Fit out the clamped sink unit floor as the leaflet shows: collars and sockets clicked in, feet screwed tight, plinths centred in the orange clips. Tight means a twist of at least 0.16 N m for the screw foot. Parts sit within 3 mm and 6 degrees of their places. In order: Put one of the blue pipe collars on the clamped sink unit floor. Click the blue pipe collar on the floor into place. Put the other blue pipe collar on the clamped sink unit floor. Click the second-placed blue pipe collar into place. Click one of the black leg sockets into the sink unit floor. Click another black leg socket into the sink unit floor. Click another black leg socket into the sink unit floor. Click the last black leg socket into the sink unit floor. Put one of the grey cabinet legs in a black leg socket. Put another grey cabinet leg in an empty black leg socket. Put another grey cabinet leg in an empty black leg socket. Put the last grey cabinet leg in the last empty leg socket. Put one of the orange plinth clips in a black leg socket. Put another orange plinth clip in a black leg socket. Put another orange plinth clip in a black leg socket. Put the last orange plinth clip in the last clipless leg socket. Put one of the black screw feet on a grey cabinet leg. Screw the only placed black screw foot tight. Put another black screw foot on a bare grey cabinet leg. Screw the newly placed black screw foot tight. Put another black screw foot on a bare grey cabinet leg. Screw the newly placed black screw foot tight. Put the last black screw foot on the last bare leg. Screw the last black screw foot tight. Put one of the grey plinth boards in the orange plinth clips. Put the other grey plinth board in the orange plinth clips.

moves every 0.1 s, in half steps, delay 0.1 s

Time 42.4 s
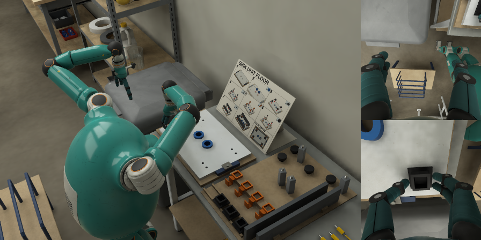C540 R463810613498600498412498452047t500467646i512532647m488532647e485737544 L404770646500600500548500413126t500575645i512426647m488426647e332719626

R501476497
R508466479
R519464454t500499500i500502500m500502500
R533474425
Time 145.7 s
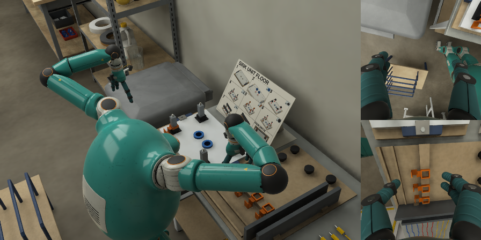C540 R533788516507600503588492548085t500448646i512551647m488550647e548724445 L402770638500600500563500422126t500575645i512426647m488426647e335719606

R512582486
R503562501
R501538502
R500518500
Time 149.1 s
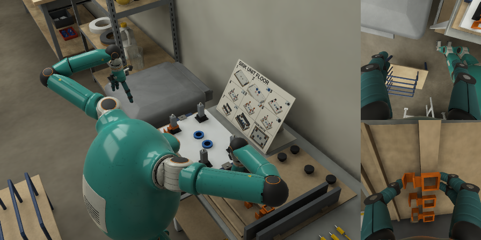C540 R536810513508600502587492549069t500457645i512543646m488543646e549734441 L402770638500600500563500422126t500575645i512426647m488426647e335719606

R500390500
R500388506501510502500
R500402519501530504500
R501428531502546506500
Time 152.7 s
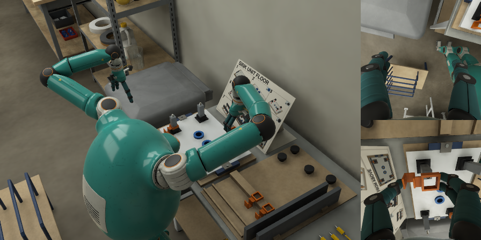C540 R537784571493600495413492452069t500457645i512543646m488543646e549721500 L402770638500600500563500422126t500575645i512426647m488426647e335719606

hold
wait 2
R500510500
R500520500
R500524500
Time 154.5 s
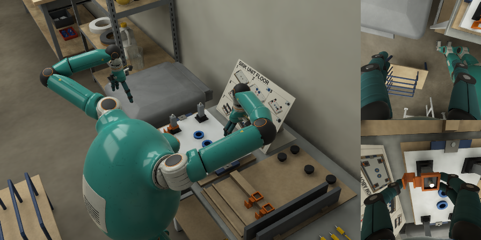C540 R537793571493600496413492452069t500457645i512543646m488543646e551726500 L402770638500600500563500422126t500575645i512426647m488426647e335719606

R500530500
R500534500
R500536500
R502538499
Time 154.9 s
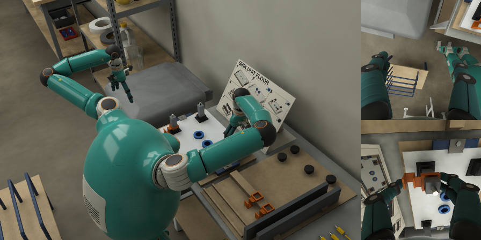C540 R537800571493600496413492452069t500457645i512543646m488543646e551729500 L402770638500600500563500422126t500575645i512426647m488426647e335719606

R500536500
R500532500
R500524500
R500514500
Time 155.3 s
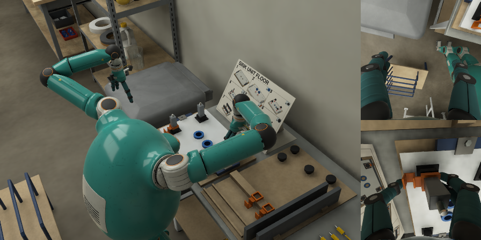C540 R537808571493600496413492452069t500457645i512543646m488543646e551733501 L402770638500600500563500422126t500575645i512426647m488426647e335719606

R500506500
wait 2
Rt500506500i500495500m500495500
Rt500500501i500500501m500500501
Rt500499500i500502500m500502500
Rt500498500i500503500m500503500
Rt500496500i500504500m500504500
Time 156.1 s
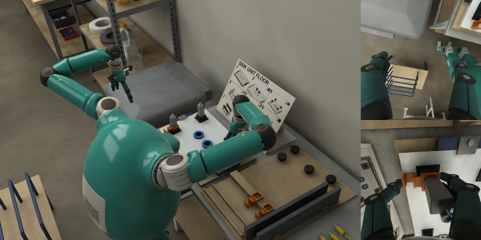C540 R537809571493600496413492452072t500455646i512545647m488544647e551734501 L402770638500600500563500422126t500575645i512426647m488426647e335719606

R500502500t500494500i500506500m500506500
Ri500504500m500504500
hold
hold
hold
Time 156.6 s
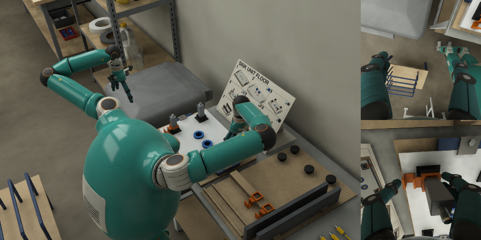C540 R537809571493600496413492452083t500449646i512550647m488550647e552734501 L402770638500600500563500422126t500575645i512426647m488426647e335719606

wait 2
R500488500
R500470500
R500444500
R499422498500498500500e493454492
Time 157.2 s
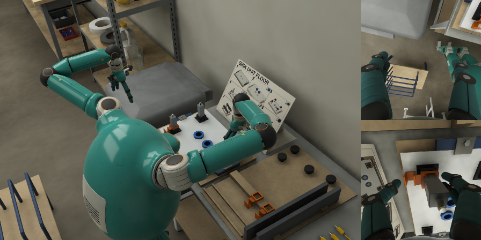C540 R537804571493600496413492452083t500449646i512550647m488550647e551732501 L402770638500600500563500422126t500575645i512426647m488426647e335719606

R501412489502488499500
R502420479502474499500t500499500i500501500m500501500
R501458464502456499500
R505492455504444499500
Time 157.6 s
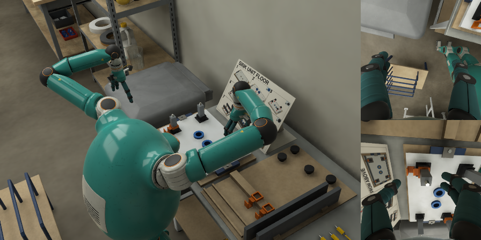C540 R537787568494600497420493440084t500449646i512550647m488550647e551723497 L402770638500600500563500422126t500575645i512426647m488426647e335719606

R505508450504440499500m500501500
R505510448504438499500
R505510448503438497500
R505512450503438497500
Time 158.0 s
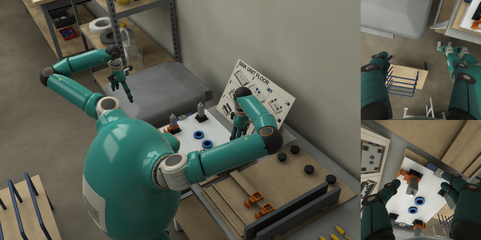C540 R539789557496600498455496411085t500448646i512550647m488551647e553724486 L402770638500600500563500422126t500575645i512426647m488426647e335719606

R504512451502438499500
R505512448502438499500e502500451
R505510448501438497500
R504510451501438497500
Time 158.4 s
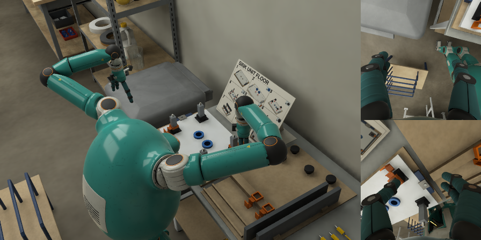C540 R540791544498600499506499400085t500448646i512550647m488551647e554725472 L402770638500600500563500422126t500575645i512426647m488426647e335719606

R504510451501438497500
R505512448501438497500
R505510448501438497500
R505510450499438498500
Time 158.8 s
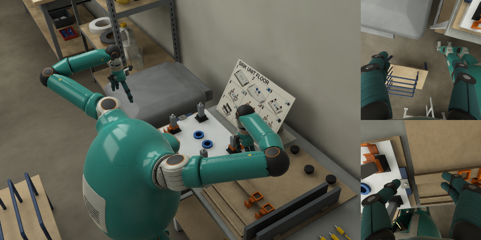C540 R541793535500600500546500411085t500448646i512550647m488551647e554726463 L402770638500600500563500422126t500575645i512426647m488426647e335719606

R505510450499438496500
R504512451499438496500
R503512449499438496500e482490449
R505510448499438498500
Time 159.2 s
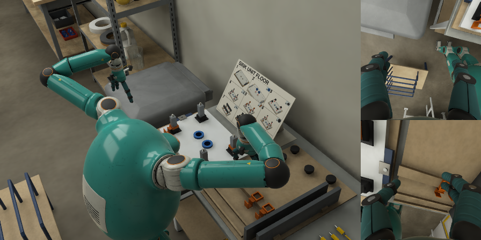C540 R542796524503600500581498441085t500448646i512550647m488551647e552726452 L402770638500600500563500422126t500575645i512426647m488426647e335719606

R505508450499438496500
R505510450499438496500
R505512450499438496500
R505512450497438497500
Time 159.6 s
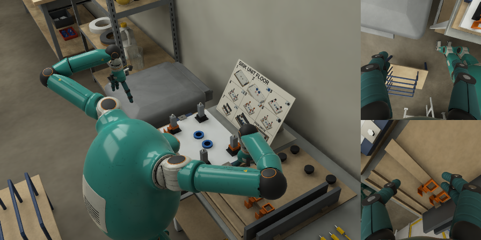C540 R543798513505600501599495484085t500448646i512550647m488551647e547725440 L402770638500600500563500422126t500575645i512426647m488426647e335719606

R503510449496438495500
R504510451496440495500
R503512457497446497500
R503514463497454499500
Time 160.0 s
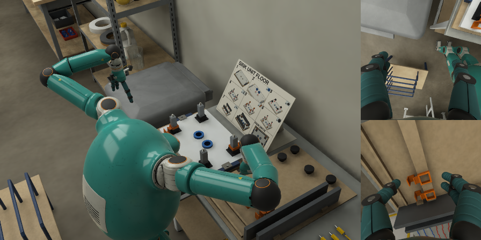C540 R544801501507600502594492534085t500448646i512550647m488551647e538723428 L402770638500600500563500422126t500575645i512426647m488426647e335719606

R503516476497470499500
R500520487499484498500
R500514494
hold
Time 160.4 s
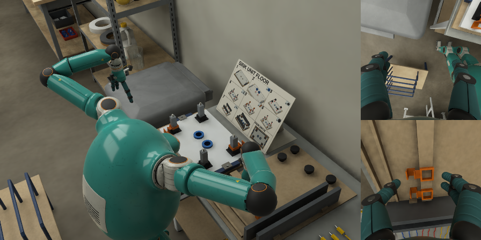C540 R544804497508600502588492548085t500448646i512550647m488551647e536723425 L402770638500600500563500422126t500575645i512426647m488426647e335719606

R501500502500500500500
R501500502
hold
hold
R500510500
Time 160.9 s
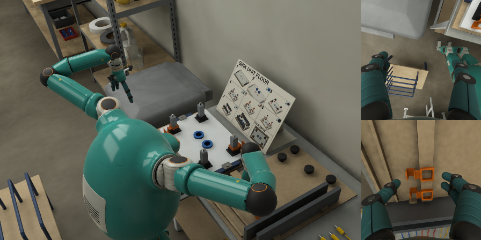C540 R544804497508600503587492548085t500448646i512550647m488551647e536723425 L402770638500600500563500422126t500575645i512426647m488426647e335719606

R500522500
R500534500500498500500
R500542500
R500538500
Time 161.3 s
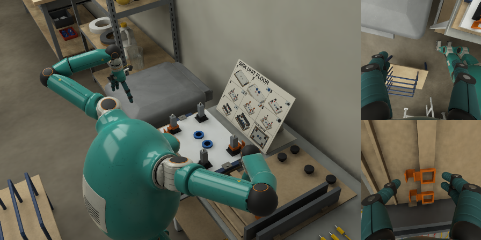C540 R545808497508600503587492548085t500448646i512550647m488551647e537725426 L402770638500600500563500422126t500575645i512426647m488426647e335719606

R500526500
R500512500
R500504500
hold
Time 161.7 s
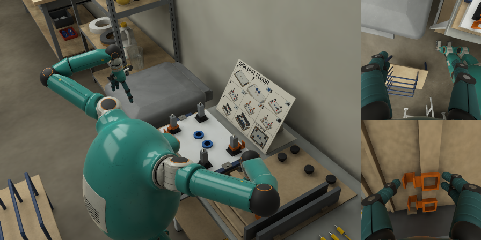C540 R545814497508600503587492549085t500448646i512550647m488551647e539727427 L402770638500600500563500422126t500575645i512426647m488426647e335719606

hold
Rt500504500i500496500m500496500
Rt500512500i500488500m500488500
hold
Rt500498500i500500499m500501500
Rt500500499i500499500m500500499
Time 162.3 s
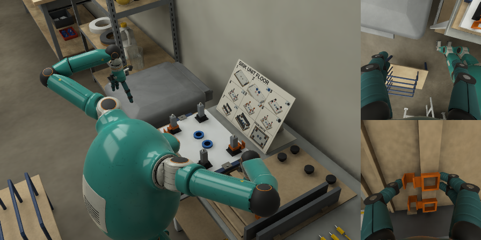C540 R544814497508600503587492549070t500455646i512543647m488543647e539727427 L402770638500600500563500422126t500575645i512426647m488426647e335719606

Rt500506500i500496500m500497500
Rt500512499i500491500m500491500
hold
Rt500512499i500489499m500490499
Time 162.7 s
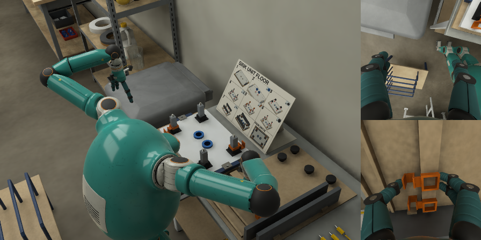C540 R545814497508600503587492549069t500456646i512542647m488543647e539727427 L402770638500600500563500422126t500575645i512426647m488426647e335719606

Rm500490499
hold
R500498500
R500488500
R500474500
R500450500
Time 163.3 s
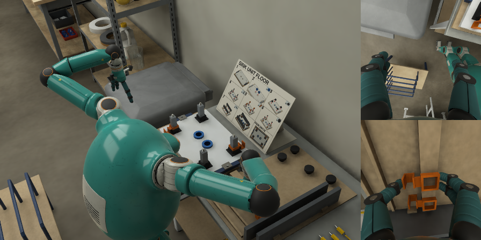C540 R545813497508600503587492549069t500456646i512542647m488542647e539727427 L402770638500600500563500422126t500575645i512426647m488426647e335719606

R500426500
R500402500
R497390503
R479398519
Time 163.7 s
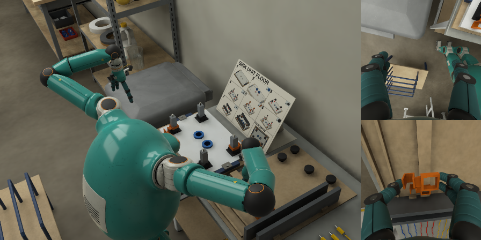C540 R545795498508600503587491548069t500456646i512542647m488542647e535722424 L402770638500600500563500422126t500575645i512426647m488426647e335719606

R458418540
R436454564e547490565 Le500502500
R421488581
R414502587
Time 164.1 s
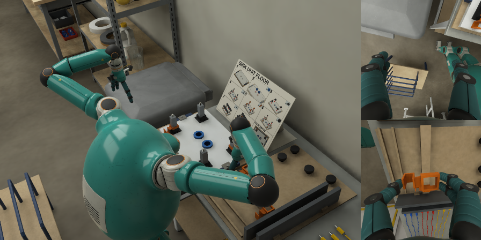C540 R534780508508600503587491548069t500456646i512542647m488542647e538719430 L402770638499600500563500422126t500575645i512426647m488426647e335719606

R412504586501500502500
R412502586e545492643
R414502586e526488651
R414502587501502502500e510490654
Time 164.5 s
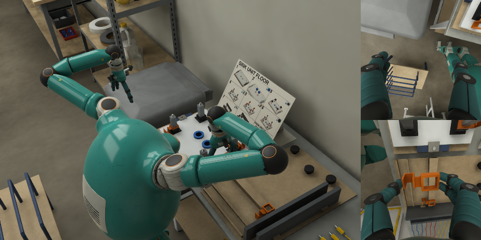C540 R515781527508600503587492549069t500456646i512542647m488542647e551718459 L402770638499600500563501422126t500575645i512426647m488426647e335719606

R415502583e497492645
R426504571e485494626
R441504558e480496596
R461510537e485502561
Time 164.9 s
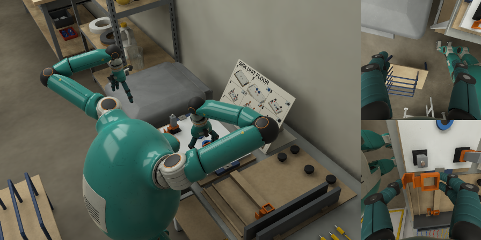C540 R496782545508600503587492548069t500456646i512542647m488542647e549716496 L402770638499600500563500422126t500575645i512426647m488426647e335719606

R481516519e494508529
R495516506e501510510
R501508502
hold
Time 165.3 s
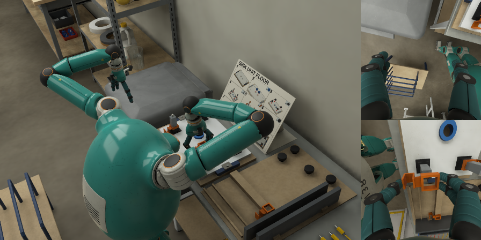C540 R494784547507600503587492548069t500456646i512542647m488542647e548716500 L402770638499600500563500422126t500575645i512426647m488426647e335719606

R500502500
R500502500
hold
hold
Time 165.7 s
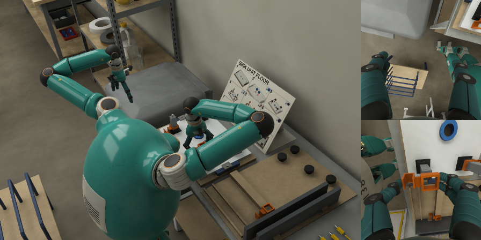C540 R494785547507600503587492548069t500456646i512542647m488542647e548717500 L402770638500600500563500422126t500575645i512426647m488426647e335719606

hold
R500508500
R500516500
R500518500498500501500
R499516503
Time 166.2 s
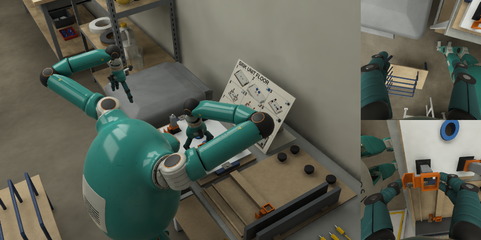C540 R494787547507600503587492548069t500456646i512542647m488542647e548718500 L402770638500600500563500422126t500575645i512426647m488426647e335719606

R499514503
R500512500
R500512500
R500510500
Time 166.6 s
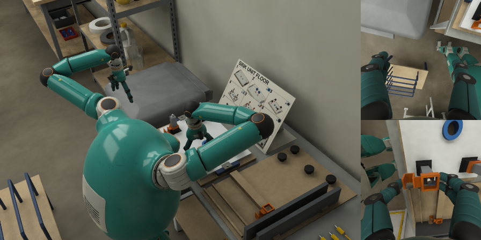C540 R494790547507600502587493548069t500456646i512542647m488542647e549720502 L402770638500600500563500422126t500575645i512426647m488426647e335719606

R500510500
R500512500
hold
hold
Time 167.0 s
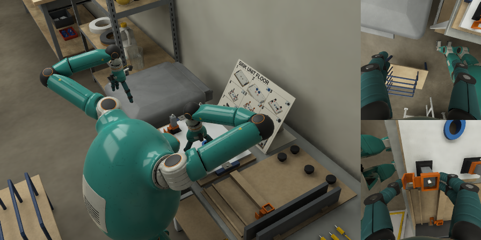C540 R494793547507600502587493548069t500456646i512542647m488542647e549722502 L402770638500600500563500422126t500575645i512426647m488426647e335719606

R500500500
hold
R500502500
R500508500
R499518498
R499528498
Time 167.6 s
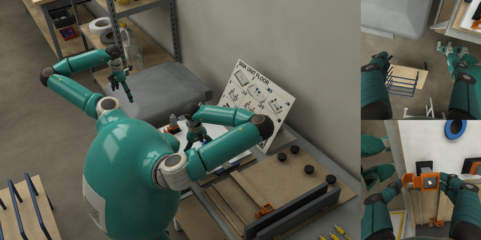C540 R494794547507600502587493548069t500456646i512542647m488542647e549723502 L402770638500600500563500422126t500575645i512426647m488426647e335719606

R502536499
R502538499
R500536500
R500534500e499516509
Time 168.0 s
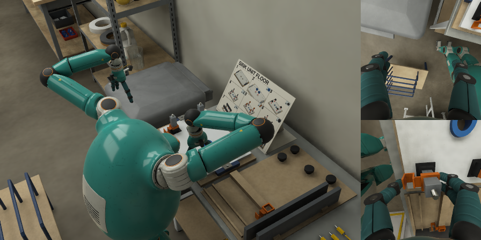C540 R494803547507600502587493548069t500456646i512542647m488542647e550729504 L402770638500600500563500422126t500575645i512426647m488426647e335719606

R500532500
R500524500
R500516500
hold
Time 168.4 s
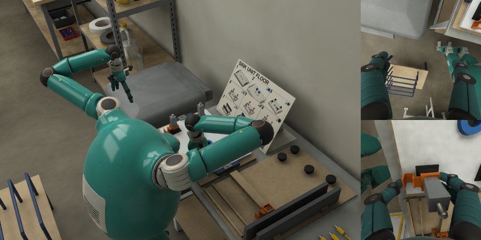C540 R494808547507600502587493548069t500456646i512542646m488542647e550732505 L402770638500600500563500422126t500575645i512426647m488426647e335719606

hold
Rt500509500i500493500m500493500
Rt500503500i500498500m500498500
Rt500499500i500501500m500501500
Rt500498500i500502500m500502500
R500502500t500497500i500503500m500503500
Rt500496500i500504500m500504500
Rt500495500i500506500m500506500
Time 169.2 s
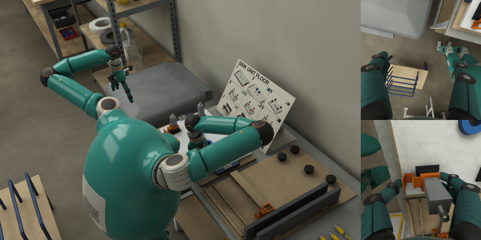C540 R494808547507600502587493548073t500453646i512544646m488544647e550732505 L402770638500600500563500422126t500575645i512426647m488426647e335719606

Rt500497500
hold
hold
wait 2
R500488500
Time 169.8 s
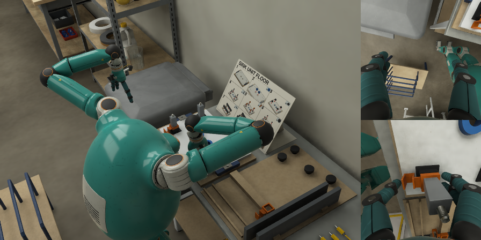C540 R494808547507600502587493548083t500449646i512550647m488550647e550732505 L402770638500600500563500422126t500575645i512426647m488426647e335719606

R500470500
R500442500
R503420497
R517416480
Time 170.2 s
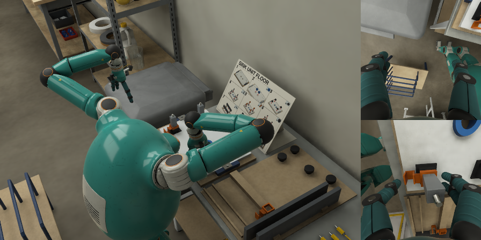C540 R494799547507600503587493548083t500449646i512550646m488550647e549725502 L402770638500600500563500422126t500575645i512426647m488426647e335719606

R534428462t500499500i500501500m500501500
R561466439e517478392
R583504424e519502364
R596522418i500501500e509516348
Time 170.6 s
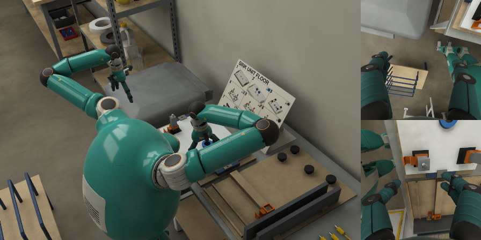C540 R502787540507600503587492548084t500449646i512550647m488550647e552719488 L402770638500600500563500422126t500575645i512426647m488426647e335719606

R602524418e492518345
R600522412499500498500e472512343
R596524405e454506347
R587524397
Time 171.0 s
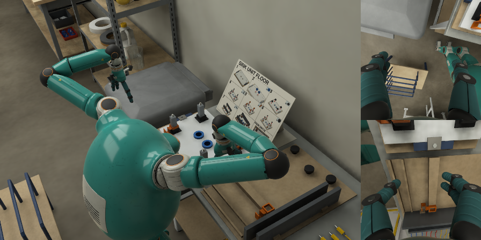C540 R523792521507600503587493548085t500449646i512551647m488550647e551722453 L402770638500600500563500422126t500575645i512426647m488426647e335719606

R579522392
R573522391
R568522397501500497500
R562522411
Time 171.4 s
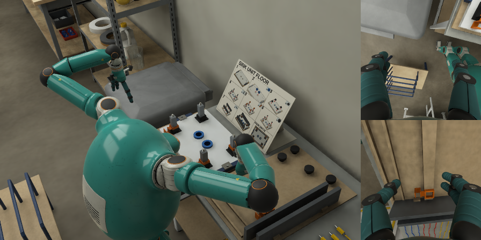C540 R541797498507600502588493548085t500449646i512551647m488550647e535721424 L402770638500600500563500422126t500575645i512426647m488426647e335719606

R555520428
R536522455
R517522480
R505514494
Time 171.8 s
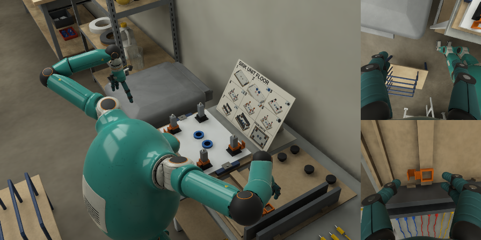C540 R552802483507600503587492548085t500449646i512551647m488550647e524718415 L402770638500600500563500422126t500575645i512426647m488426647e335719606

R502504499
hold
hold
hold
R501510502
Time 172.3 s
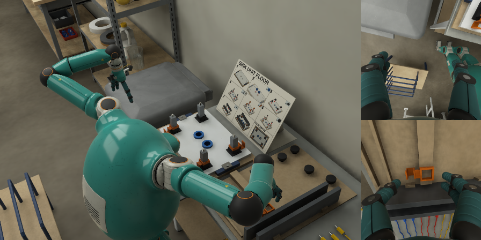C540 R553804482508600503587492548085t500449646i512551647m488550647e525719415 L402770638500600500563500422126t500575645i512426647m488426647e335719606

R500522500
R499534498
R500542500500498500500
R500538500
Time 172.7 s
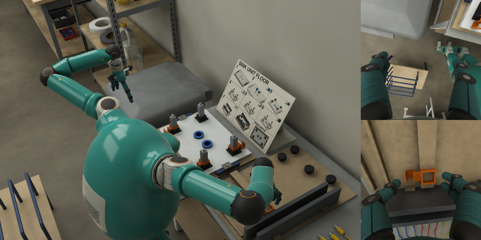C540 R553810482507600503587492548085t500449646i512551647m488550647e526719416 L402770638500600500563500422126t500575645i512426647m488426647e335719606

R500526500
R499514498
R500504500
hold
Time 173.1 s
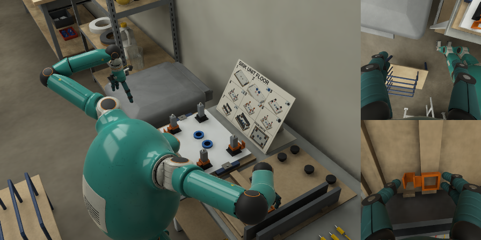C540 R553815482507600503587492549085t500449646i512551647m488550647e528721417 L402770638500600500563500422126t500575645i512426647m488426647e335719606

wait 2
Rt500504500i500496500m500496500
Rt500512500i500488500m500488500
Ri500488500
Rt500499500i500499500m500499500
Rt500501500i500499500m500499500
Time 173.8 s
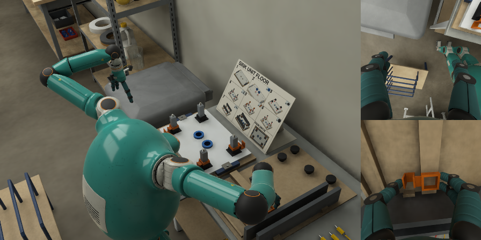C540 R553814482507600503587492549070t500456646i512543647m488543647e528721417 L402770638500600500563500422126t500575645i512426647m488426647e335719606

Rt500507499i500496500m500496500
Rt500510499i500493500m500493500
hold
Rt500511499i500489499m500489499
hold
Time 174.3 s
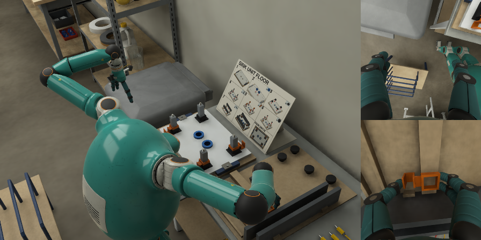C540 R553814482507600503587492549069t500456646i512543647m488543647e528721417 L402770638500600500563500422126t500575645i512426647m488426647e335719606

Rt500512499
R500498500
R500490500
R500480500
R500474500
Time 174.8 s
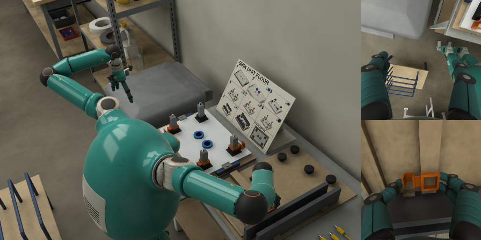C540 R553814482507600503587492549069t500456646i512542647m488542647e528721417 L402770638500600500563500422126t500575645i512426647m488426647e335719606

R500476500
R500486500
hold
hold
